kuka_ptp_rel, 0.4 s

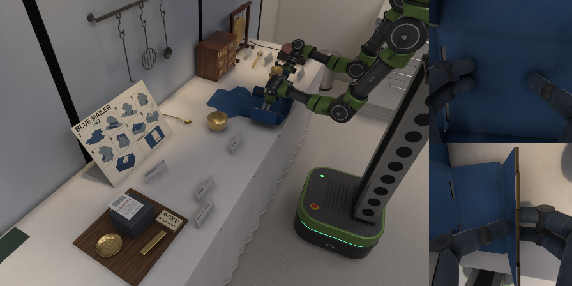R joints 12 7 91 50 -97 77, 541 -210 54, 22 14 -97, 5 -99 -14, 1, tips 0 3 125, 12 21 129, -12 21 129. L joints -17 12 80 35 -72 99, 560 22 13, 19 3 -98, 3 -100 -2, 60, tips 0 39 137, 12 -37 139, -12 -38 138. Torso joints 618. Base. Camera 264 1371 1006, 30 -68 -67, -91 -41 1

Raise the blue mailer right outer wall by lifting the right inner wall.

R: PTP_REL {A1 -6.77, A2 -3.23, A3 11.69, A4 -1.33, A5 3.34, A6 6.96}
R: GRIP(0.0)
R: SET_thumb({thumb_x 0.0, thumb_y 1.9, thumb_z 0.2})
R: SET_index({index_x 0.0, index_y -2.5, index_z -0.1})
R: SET_middle({middle_x 0.0, middle_y -2.4, middle_z 0.1})
L: GRIP(62.8)
